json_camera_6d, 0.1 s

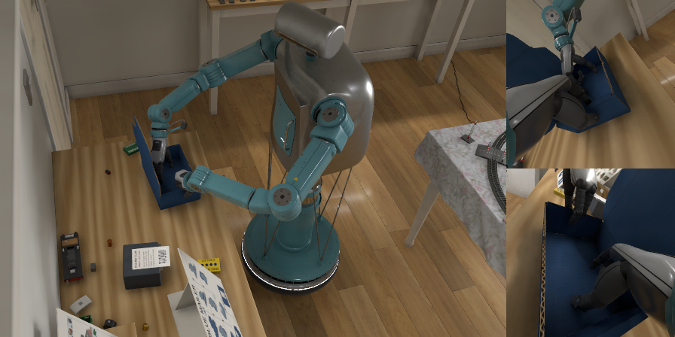R -326 15 1973, 14 73 66, -27 67 -69, 46, tips 18 5 124, 16 89 125, 6 43 73. L -240 86 1861, -13 65 75, 61 65 -45, 1, tips 13 -37 124, 17 -60 123, 7 -45 63. Base. Camera 1453, 7 -70 -71
{"right": {"position": [-0.326, 0.015, 1.973], "rotation": [0.951, 0.085, -0.296, -0.274, 0.674, -0.686], "gripper": 0.046, "thumb": [0.018, 0.005, 0.124], "index": [0.016, 0.089, 0.125], "middle": [0.006, 0.043, 0.073]}, "left": {"position": [-0.240, 0.086, 1.861], "rotation": [0.781, -0.397, 0.482, 0.610, 0.650, -0.452], "gripper": 0.001, "thumb": [0.013, -0.037, 0.124], "index": [0.017, -0.060, 0.123], "middle": [0.007, -0.045, 0.063]}, "base": [0.000, 0.000, 0.000]}

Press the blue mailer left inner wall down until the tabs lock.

{"right": {"position": [-0.325, 0.026, 1.991], "rotation": [0.950, 0.081, -0.300, -0.275, 0.672, -0.688], "gripper": 0.044, "thumb": [0.015, 0.007, 0.124], "index": [0.015, 0.088, 0.125], "middle": [0.006, 0.043, 0.074]}, "left": {"position": [-0.242, 0.091, 1.866], "rotation": [0.782, -0.399, 0.479, 0.610, 0.649, -0.455], "gripper": 0.000, "thumb": [0.015, -0.051, 0.119], "index": [0.019, -0.047, 0.119], "middle": [0.007, -0.046, 0.063]}, "base": [0.000, 0.000, 0.000]}
